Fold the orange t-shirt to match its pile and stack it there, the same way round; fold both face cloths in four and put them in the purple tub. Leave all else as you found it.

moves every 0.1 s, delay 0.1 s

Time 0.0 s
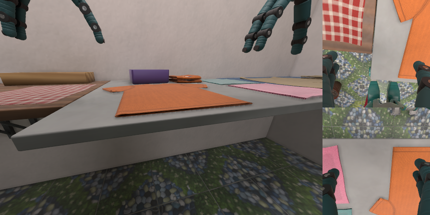C519 R566488319500600500404500472126t500425646i512574647m488574647e626445279 L445483319500600500596500529126t500575645i512426647m488426647e391440271 E483520

hold
R500498500 L500498500
R500493500e500495500 L500493500e500500502
R500487500e500489499 L500486500e501497502
R500481500501500500500e500485499 L500481500501500500500e502493502
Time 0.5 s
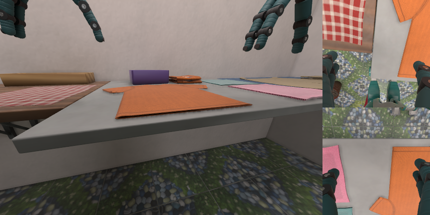C519 R566487319500600500404500472126t500425646i512574647m488574647e626446279 L446482319500600500596500529126t500575645i512426647m488426647e391441272 E483520

R501476499e500483500 L500476499e503489501
R500475500e500479499 L501476499e503485500
R500479500e500477498 L500479500e503483499
R500481500500500500500e500476497 L500480500e503482498
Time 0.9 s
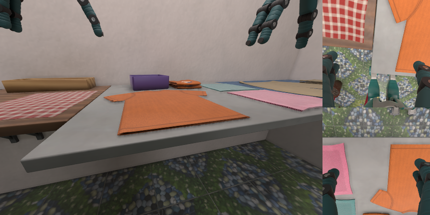C519 R567485318500600501404500472126t500425646i512574647m488574647e626446277 L446480318500600501596500529126t500575645i512426647m488426647e393444271 E483520

R500478500e500475496 L500478500e503480497
R500479500501500500500e500474495 L500479500e503480497
R501480499e500473495 L500479499501500500500e503480496
R501479499e499471494 L500478499e503479495
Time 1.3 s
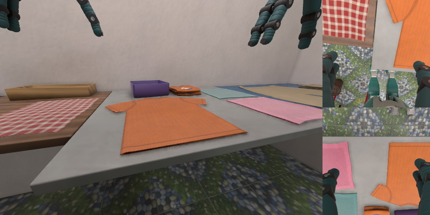C519 R567486316500600502404500472126t500425646i512574647m488574647e627445275 L446480317500600501596500529126t500575645i512426647m488426647e394446269 E483520

R500477500e499469493 L501478499e505477495
R500479500e498468492 L501479500500500501500e505478495
R500480500501501500500e498466491 L500480500e506478494
R500479499e497462489 L500479500e506477492
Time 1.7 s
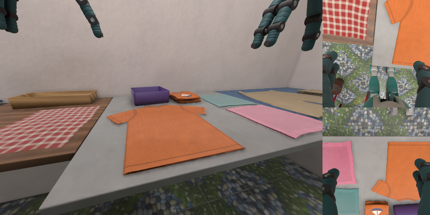C519 R568487315500600502404500472126t500425646i512574647m488574647e626443270 L447481315499600502596500529126t500575645i512426647m488426647e397447265 E483520

R500479499e495457487 L500479499e507476490
R501480500e491452485 L500480499e508476489
R501483500e488452484 L500484501e510479489
R501488501499500500500e484452486 L500491502499500499500e511483489
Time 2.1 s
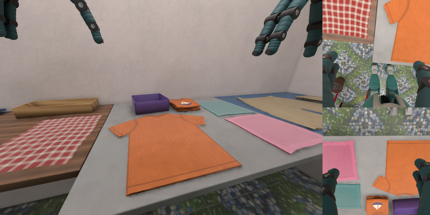C519 R568491313500600503404501472126t500425646i512574647m488574647e624437263 L447485313499600502596500529126t500575645i512426647m488426647e400449260 E483520

R500495502e481459489 L500497502499500499500e511488490
R499501502499500499500e486477496 L499504502498500500500e507499496
R500504502 L499506501
R500501501499500500500 L500502501500500500500
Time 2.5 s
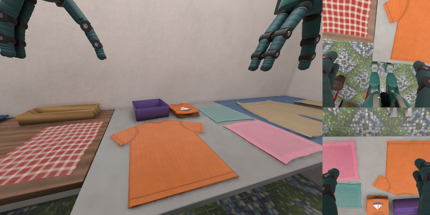C519 R568498314501600500404501472126t500425646i512574647m488574647e617428259 L447493314500600499596500529126t500575645i512426647m488426647e405453256 E483520

R500496500
hold
E500501
E500515
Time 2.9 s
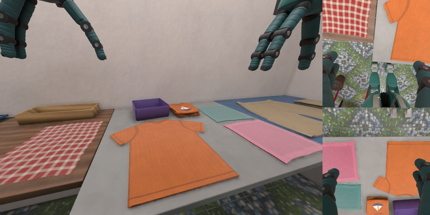C519 R568497314500600500404500472126t500425646i512574647m488574647e617428259 L447492314500600500596500529126t500575645i512426647m488426647e405453257 E483520

E500538
E500556
E500556
hold
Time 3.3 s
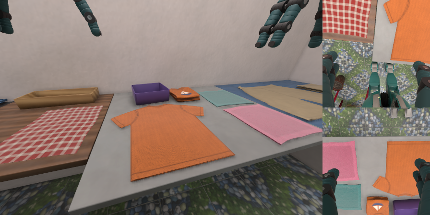C527 R568494314500600500404500472126t500425646i512574647m488574647e617425260 L447490314500600500596500529126t500575645i512426647m488426647e405450257 E483527

hold
hold
hold
hold
hold
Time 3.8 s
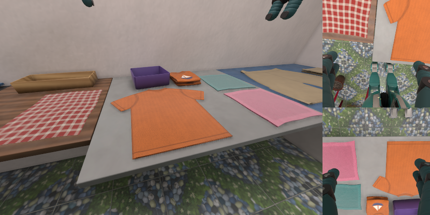C534 R568492315500600500404500472126t500425646i512574647m488574647e617423260 L447487315500600500596500529126t500575645i512426647m488426647e405447257 E483534

hold
E496500
E476496
E445489
E417483
E404481
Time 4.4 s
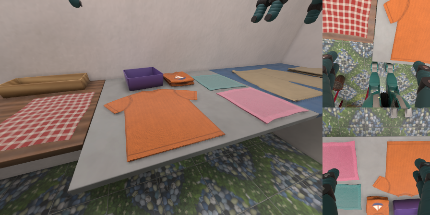C533 R560492321500600500407500464126t500425646i512574647m488574647e614423271 L440487310500600500593500537126t500575645i512426647m488426647e403448249 E478533

E414483
E442488
hold
hold
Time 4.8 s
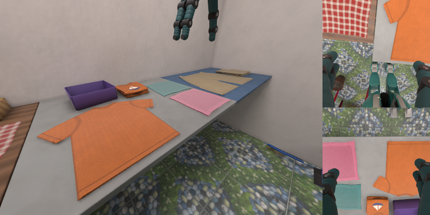C529 R523493336500600500426500432126t500425646i512574647m488574647e591425309 L414489282500600500573500568126t500575645i512426647m488426647e402449212 E456529

hold
hold
hold
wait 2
B501497497
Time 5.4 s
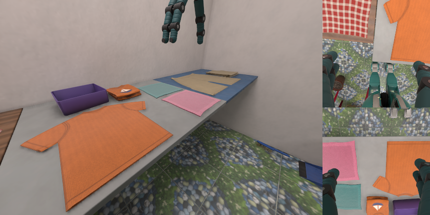C528 R518494337500600500429500429126t500425646i512574647m488574647e588425312 L412489279500600500570500571126t500575645i512426647m488426647e403449208 E454529

B504491492
B507484486
B509477481
B510472476
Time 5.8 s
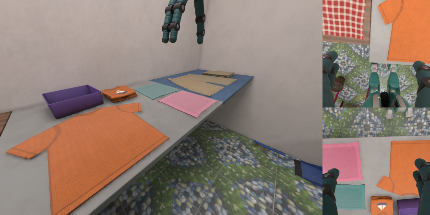C528 R518493337500600500429501429126t500425646i512574647m488574647e587425312 L412489279500600500570500571126t500575645i512426647m488426647e403449206 E454529

L501500501 B511469473
B512467472
B513467472
B512468473
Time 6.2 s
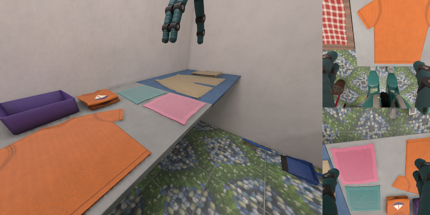C528 R518493337500600500429500429126t500425646i512574647m488574647e586425311 L412489279500600500570500571126t500575645i512426647m488426647e402449205 E454529

B511470474
B510475478
B508481483
B505487489
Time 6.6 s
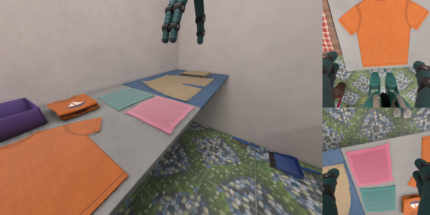C528 R518494337500600500429500429126t500425646i512574647m488574647e586425311 L412489279500600500570500571126t500575645i512426647m488426647e402449206 E454529

B502494495
hold
hold
hold
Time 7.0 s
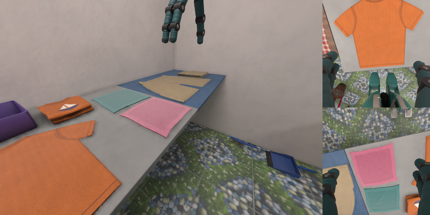C528 R518494337500600500429500429126t500425646i512574647m488574647e588425312 L412489279500600500570500571126t500575645i512426647m488426647e403449208 E454529

hold
hold
hold
hold
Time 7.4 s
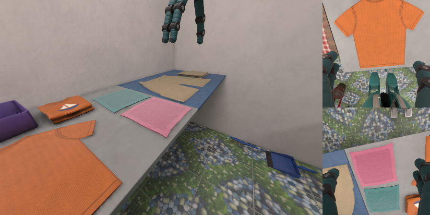C528 R518494337500600500429500429126t500425646i512574647m488574647e588425312 L412489279500600500570500571126t500575645i512426647m488426647e403449208 E454529

hold
E511501
E535504
E568507
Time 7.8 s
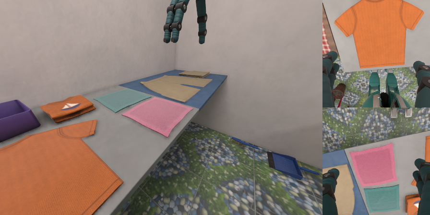C528 R521493336500600500427500431126t500425646i512574647m488574647e590425310 L413489281500600500572500570126t500575645i512426647m488426647e402449210 E455529

E600510
E624513
E635514
E633514
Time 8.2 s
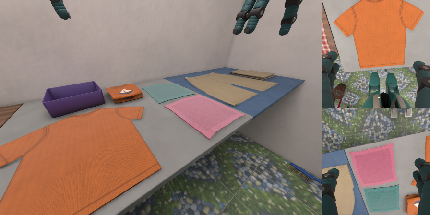C531 R564492317500600500405500468126t500425646i512574647m488574647e616424265 L443488312500600500594500533126t500575645i512426647m488426647e404448253 E480531

E617512
E589509
E553505
hold
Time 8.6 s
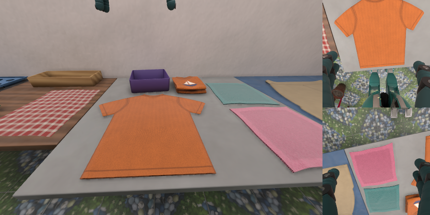C534 R598491277500600500401500516126t500425646i512574647m488574647e619423206 L489487329500600500599500485126t500575645i512426647m488426647e426447296 E508534

hold
hold
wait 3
R500501500 L500501500
R500507501499500500500e502506504 L500509501499500500500e500509505
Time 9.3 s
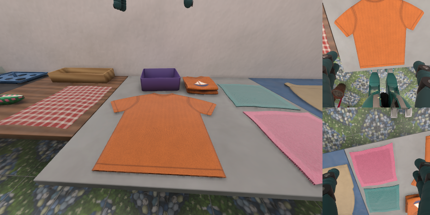C534 R601491272500600500402500522126t500425646i512574647m488574647e618423200 L495487330500600500598500479126t500575645i512426647m488426647e430447299 E511534

R501517502498500500500e508517508 L500520502498500500500e499521513
R501525502498500501500e515531508 L500528503498500501500e497530519
R500526501499500501500e518541505 L501527502499500500500e496532519
R500523500e518545503 L501522499e496531516
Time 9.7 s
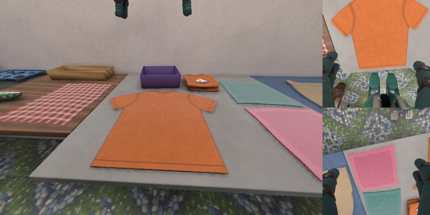C534 R601493272500600497402500521126t500425646i512574647m488574647e621423203 L495490331499600497598500479126t500575645i512426647m488426647e429450304 E511534

R500520499e517545502 L500518498e497528513
R499517499e514543503 L499515499e499525511
R499516499e512543504 L499515500e500525510
R500516499501500499500e511544504 L500515500501500500500e500525509
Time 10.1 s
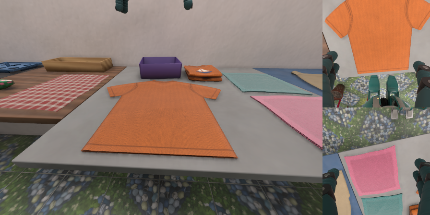C534 R601490273499600497402500521126t500425646i512574647m488574647e628431206 L495487331500600498598500480126t500575645i512426647m488426647e428451312 E511534

R500516499e510542505 L500515499e501524508
R500516499e508540506 L500515498501500500500e501524507
R500515499e507540506 L499514499e502524507
R500510500501500500500e506538507 L499509500501500500500e503521506
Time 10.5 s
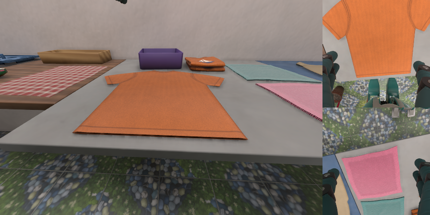C534 R601487274500600499402501522126t500425646i512574647m488574647e633438209 L495482332500600499598500480126t500575645i512426647m488426647e428450317 E511534

R500503500e504522504 L500501500e503511503
hold
hold
hold
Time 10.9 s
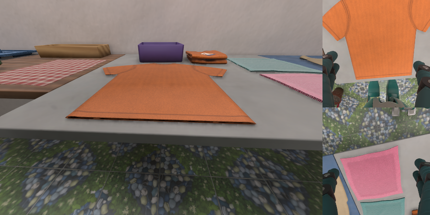C534 R601482275500600500402500521126t500425646i512574647m488574647e635443212 L495477333500600500598500480126t500575645i512426647m488426647e429449319 E511534

R500501500500500500500 L500502500
R500501500
hold
R500501500500501501500
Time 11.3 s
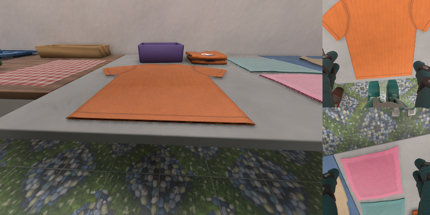C534 R601483275500600500402500521126t500425646i512574647m488574647e635443211 L495478333500600500598500480126t500575645i512426647m488426647e429450319 E511534

R499502501
R498503502501502502500
R498504503501502503500e503510501
R497505504501502504500e503512503
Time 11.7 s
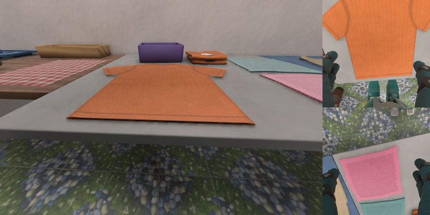C534 R601483275499600501403498523126t500425646i512574647m488574647e636444211 L495478333500600500598500480126t500575645i512426647m488426647e429450319 E511534

R495505505501503504500e503512504
R493506505501504505500e503514506
R491506507501503506500e503515508
R489507509501502507500e503517509
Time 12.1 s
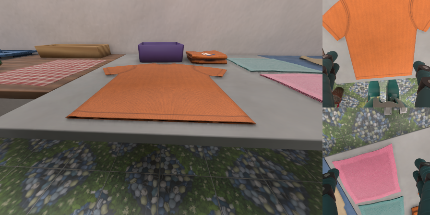C534 R599485277492600502404492527126t500425646i512574647m488574647e637449213 L495478333500600500598500480126t500575645i512426647m488426647e429450319 E511534

R486507510501502507500e502518513
R483507511501502507500e502519514
R480506512501501507500e501518519
R477506513500500507500e499517522
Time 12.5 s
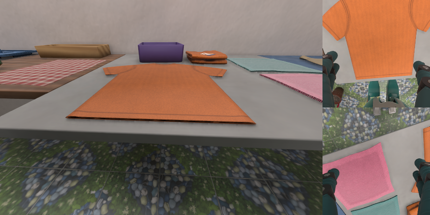C534 R592488282482598504406481530126t500425646i512574647m488574647e638456219 L495478333500600500598500480126t500575645i512426647m488426647e429450319 E511534

R473504514500499506500
R470504513499499506500
R467502513499498505500e494509530
R465500512499496504500e492505532
